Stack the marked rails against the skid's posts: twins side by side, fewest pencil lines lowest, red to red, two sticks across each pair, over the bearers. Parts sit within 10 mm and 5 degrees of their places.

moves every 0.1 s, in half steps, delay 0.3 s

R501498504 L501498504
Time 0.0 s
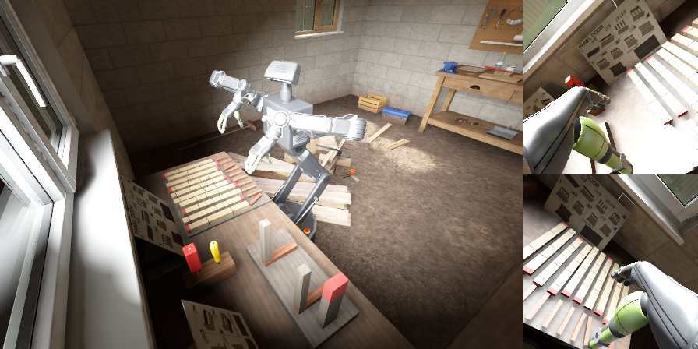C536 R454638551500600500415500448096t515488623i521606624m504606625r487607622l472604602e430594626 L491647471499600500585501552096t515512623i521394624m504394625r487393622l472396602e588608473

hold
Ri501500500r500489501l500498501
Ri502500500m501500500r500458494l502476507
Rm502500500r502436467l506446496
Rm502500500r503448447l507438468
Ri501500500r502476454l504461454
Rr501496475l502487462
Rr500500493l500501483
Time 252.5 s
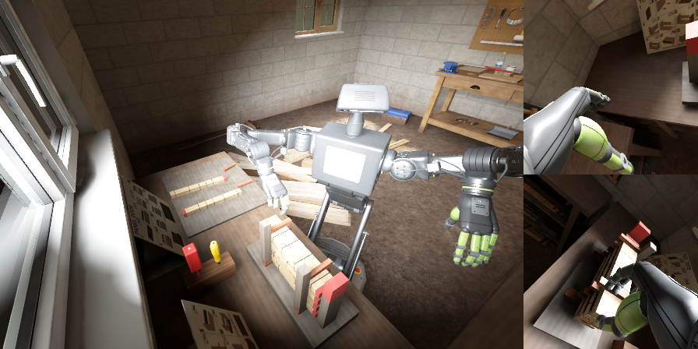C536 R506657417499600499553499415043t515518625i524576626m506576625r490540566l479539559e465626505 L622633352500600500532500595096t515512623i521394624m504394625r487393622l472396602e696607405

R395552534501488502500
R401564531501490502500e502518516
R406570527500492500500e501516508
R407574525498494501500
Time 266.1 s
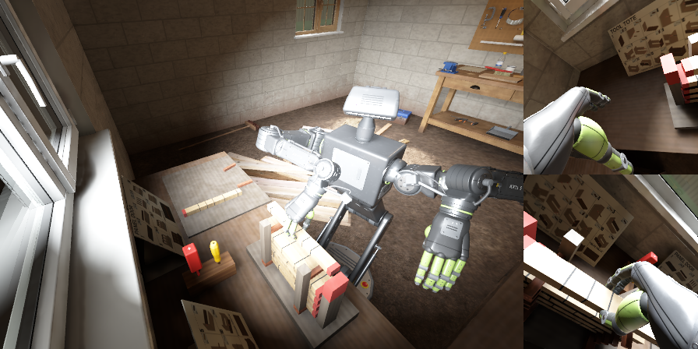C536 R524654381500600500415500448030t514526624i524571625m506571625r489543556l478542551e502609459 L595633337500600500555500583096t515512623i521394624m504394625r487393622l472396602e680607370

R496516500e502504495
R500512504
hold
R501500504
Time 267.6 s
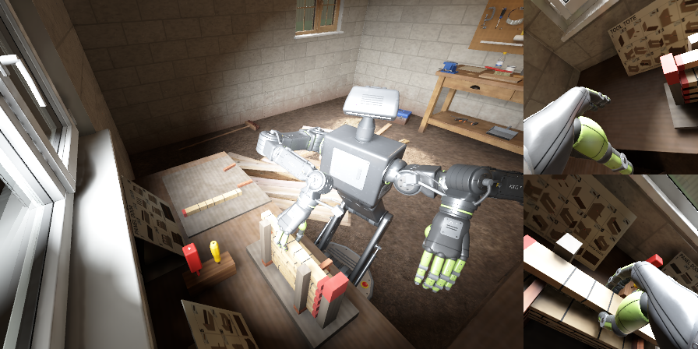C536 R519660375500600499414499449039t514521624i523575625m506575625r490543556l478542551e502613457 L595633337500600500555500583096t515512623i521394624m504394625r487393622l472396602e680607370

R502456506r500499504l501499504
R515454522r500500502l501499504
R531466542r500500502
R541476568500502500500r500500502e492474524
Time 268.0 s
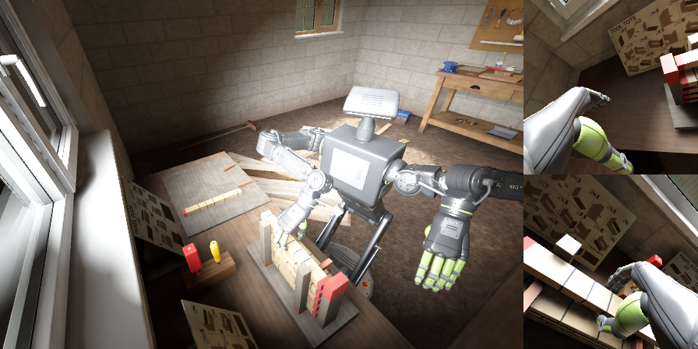C536 R519657375500600499414499449044t515517624i524576625m506576625r490540563l478540556e503611457 L595633337500600500555500583096t515512623i521394624m504394625r487393622l472396602e680607370

R539482590500506500500e486474535
R508484606502510499500e478462560
R472486613502516499500e467462583
R445492613502520499500e463472595
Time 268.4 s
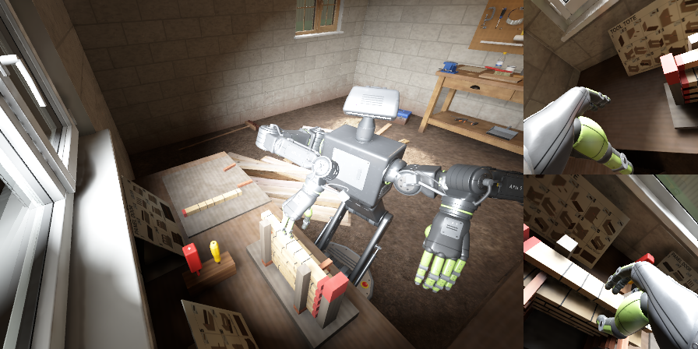C536 R524651383500600498414499450043t515517624i524576625m506576625r490540565l479539559e502607461 L595633337500600500555500583096t515512623i521394624m504394625r487393622l472396602e680607370

R427500607501520497500e466480603
R416508599501522497500e465496605
R411516592502522499500e466516601
R406522585502520499500e468534596
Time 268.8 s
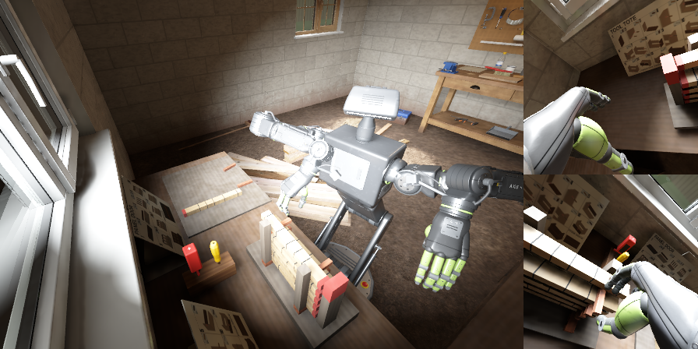C536 R520648406499600498409499459043t515517624i524576625m506576625r490540566l479539559e495600478 L595633337500600500555500583096t515512623i521394624m504394625r487393622l472396602e680607370

R402524580500520500500e474538595
R403528577500520500500e483538590
R403532576503520501500e488540586
R403536576501522502500e494542579
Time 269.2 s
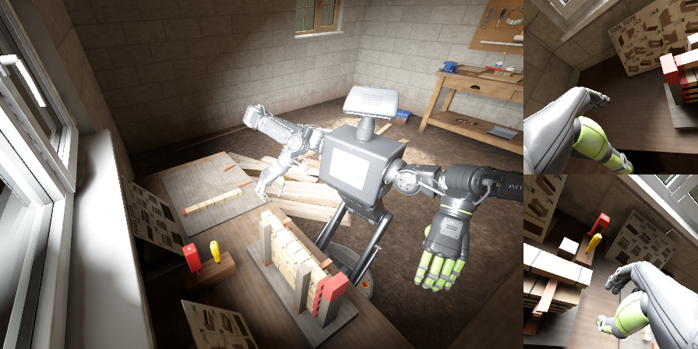C536 R501652426500600499404500474043t515517624i524576625m506576625r490540566l479539559e487603500 L595633337500600500555500583096t515512623i521394624m504394625r487393622l472396602e680607370

R404538575500526500500
R406540574500530500500
R410544573501534502500
R413550574501540502500
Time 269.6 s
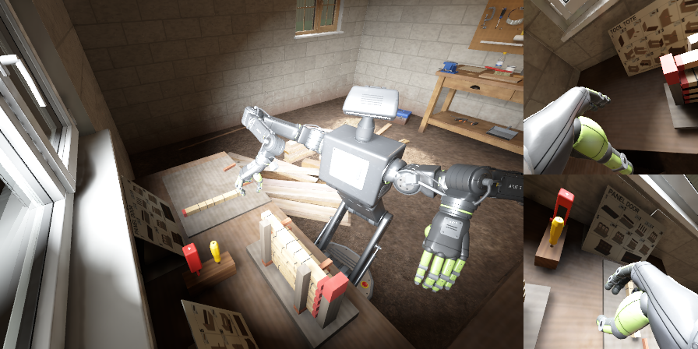C536 R479659442500600499401500489043t515517624i524576625m506576625r490540566l479539559e484612519 L595633337500600500555500583096t515512623i521394624m504394625r487393622l472396602e680608370

R413552576500544500500e505524530
R418556576500546500500
R421558575501550502500
R425562573501554502500
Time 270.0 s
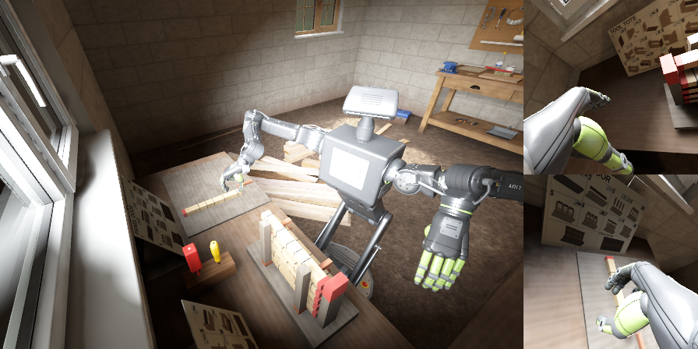C536 R459669457500600499401501515043t515517624i524576625m506576625r490540566l479539559e485621531 L595633337500600500555500583096t515512623i521394624m504394625r487393622l472396602e680608370

R429562572501554502500
R432562569501552502500
R436560563501550502500
R453554550500544500500
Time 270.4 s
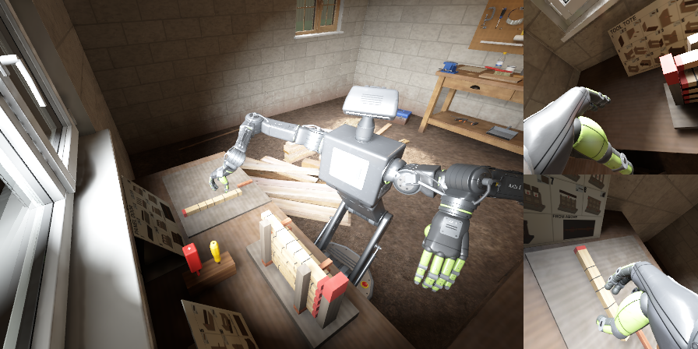C536 R439684475500600498416501555043t515517624i524576625m506576625r490540566l479539559e485628534 L595633337500600500555500583096t515512623i521394624m504394625r487393622l472396602e680608370

R467548536500536500500
R483534517501524502500
R497524508501516502500
R501512502
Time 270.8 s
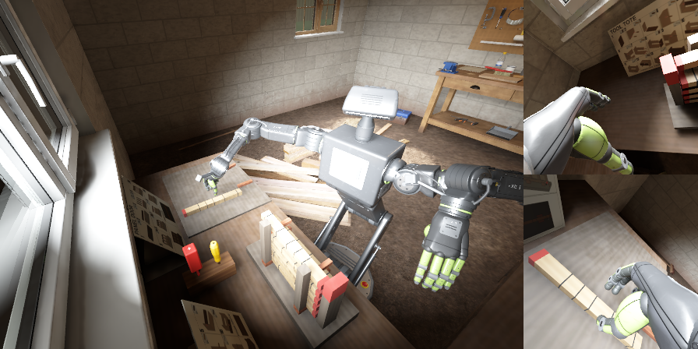C536 R427697487501600498441502580043t515517624i524576625m506576625r490540566l479539559e483633530 L595633337500600500555500583096t515512623i521394624m504394625r487393622l472396602e680608370

hold
hold
R503496501
R503500501
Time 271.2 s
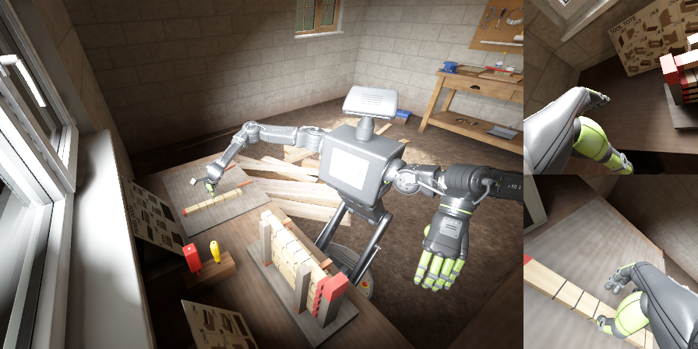C536 R425702489500600499449501586043t515517624i524576625m506576625r490540566l479539559e482634527 L595633337500600500555500583096t515512623i521394624m504394625r487393622l472396602e680608370

R504512500
R504528499
R504532499
R502528499
R503526501e496506491
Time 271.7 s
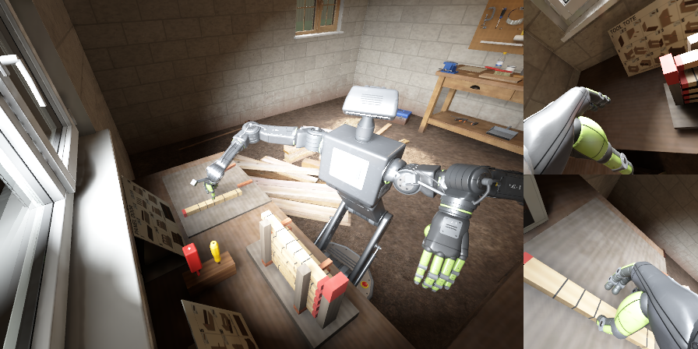C536 R425704489500600499449501586043t515517624i524576625m506576625r490540566l479539559e482635527 L595633337500600500555500583096t515512623i521394624m504394625r487393622l472396602e680608370

R503522501e496504491
R503518501
R503514501
hold
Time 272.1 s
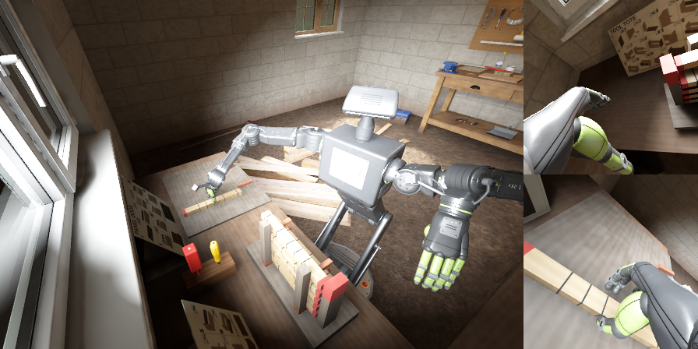C536 R425711488500600499449501586043t515517624i524576625m506576625r490540566l479539559e481637526 L595633337500600500555500583096t515512623i521394624m504394625r487393622l472396602e680607370

R500500500
hold
hold
R503498501
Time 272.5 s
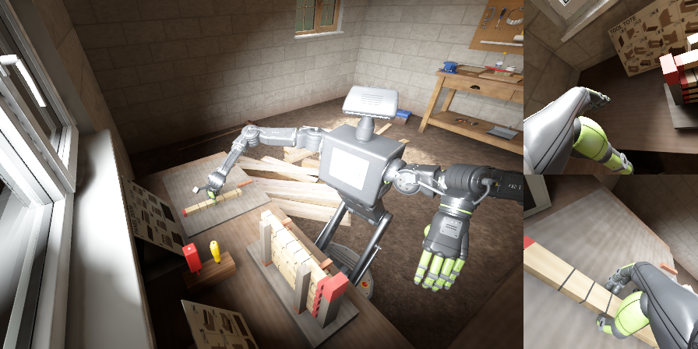C536 R425714488500600499449501586043t515517624i524576625m506576625r490540566l479539559e481638525 L595633337500600500555500583096t515512623i521394624m504394625r487393622l472396602e680608370

hold
Rt500511500i500489500m500489500
Ri500488500
R501500502t500511500i500489500m500489500
Rt501506499i499497499m500498499r500500499
Rt502523493i498491497m499492496r500500497l500501498
Rt504538485i497484494m499486493l500500497
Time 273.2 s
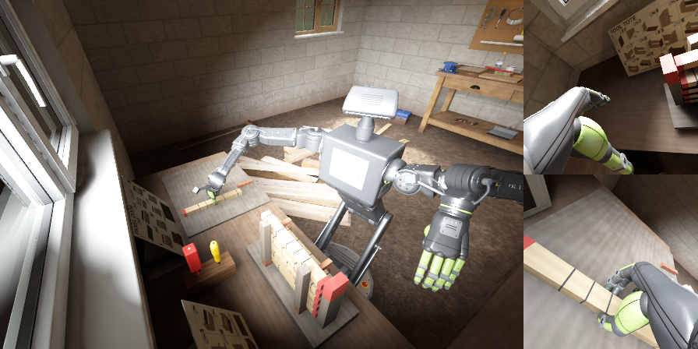C536 R425714488500600499449501586033t515522624i524569626m507570625r490540566l479539559e481638525 L595633337500600500555500583096t515512623i521394624m504394625r487393622l472396602e680608370

Rt505541483i497481493m499482492r500500497
Rt505541483i497478493m499480492r500500497l501500498
R501482502r500500497l501501498
R503452501r500500497l501501498
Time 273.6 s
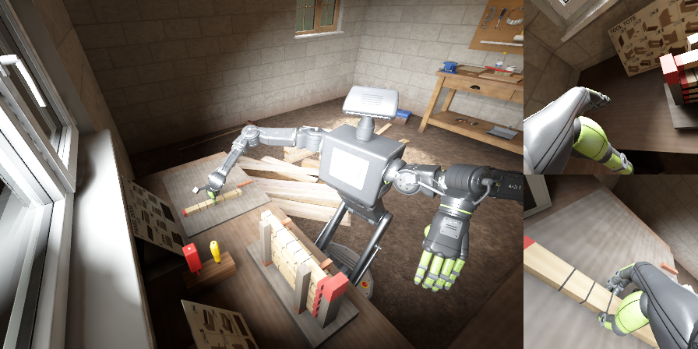C536 R425714488500600499449501586030t515524624i524569625m506569625r490540564l479539557e481638525 L595633337500600500555500583096t515512623i521394624m504394625r487393622l472396602e680607370

R502428499500498500500r500500497l500500498
R506424500500494500500t505540483l500500498
R513430499500482500500t505539483i498479493m500481492r500501497l500500498
R521438498500466500500e514476542
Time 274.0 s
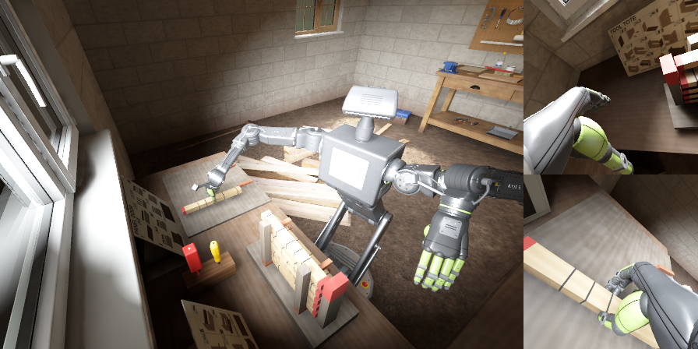C536 R425708488500600499449501586030t515524624i523569626m506569625r490540560l479540555e481637526 L594633337500600500555500583096t515512623i521394624m504394625r487393622l472396602e680608370

R526442496500452500500t504538484l500501498e520480552
R529446498500446500500e523488555
R532450499499446498500t504537485i497480493m499481492r499501499e527498558
R531448497497446499500l500501499e531496559
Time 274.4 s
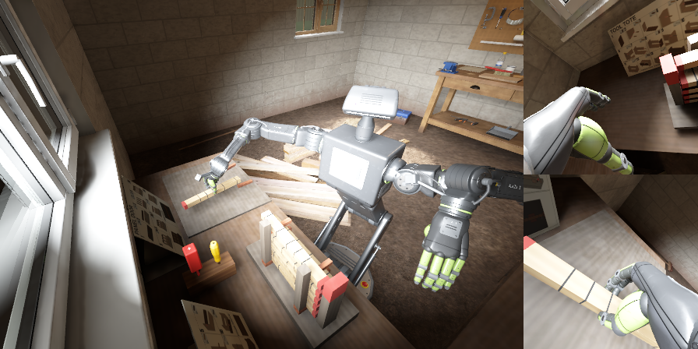C536 R428693488500600499434501575030t515524624i524569626m507569625r491541557l479540552e484632533 L595633337500600500555500583096t515512623i521394624m504394625r487393622l472396602e680607370

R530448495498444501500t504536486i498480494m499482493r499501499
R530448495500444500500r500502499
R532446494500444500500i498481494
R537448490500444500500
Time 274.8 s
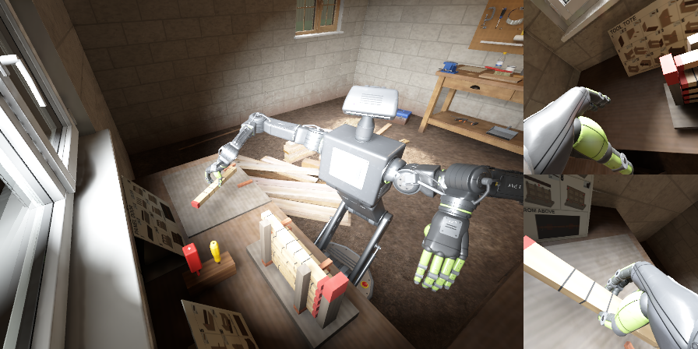C536 R435683487500600499409501542030t515524624i523569625m507569625r490541556l478541551e489630546 L595633337500600500555500583096t515512623i521394624m504394625r487393622l472396602e680607370

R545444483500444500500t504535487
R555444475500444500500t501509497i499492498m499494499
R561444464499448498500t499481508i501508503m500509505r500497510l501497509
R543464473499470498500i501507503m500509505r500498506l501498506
